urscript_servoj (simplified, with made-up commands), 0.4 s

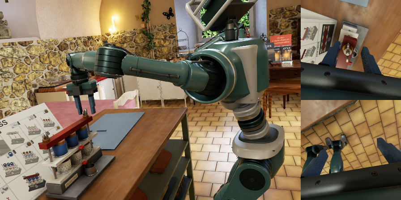R joints -28 116 18 125 102 -67 43, 350 -329 982, 0 0 -100, 0 -100 0, 110. L joints 119 49 -117 79 -71 90 134, 524 342 1083, 0 0 -100, -95 -32 0, 48. Torso joints 412. Base. Camera -255 984 1341, 56 -79 -25, -83 -55 -13
right: servoj([-0.4912, 2.0207, 0.3138, 2.1871, 1.7847, -1.1726, 0.7513])
right: rq_move(0)
left: servoj([2.0771, 0.8566, -2.0339, 1.3718, -1.2431, 1.5719, 2.3382])
left: rq_move(144)
set_torso([0.412])
set_base([0.000, 0.000, 0.0000])

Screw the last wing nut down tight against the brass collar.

left: servoj([2.0712, 0.8618, -2.0370, 1.3514, -1.2483, 1.5700, 2.3120])
set_base([0.000, 0.000, -0.0001])
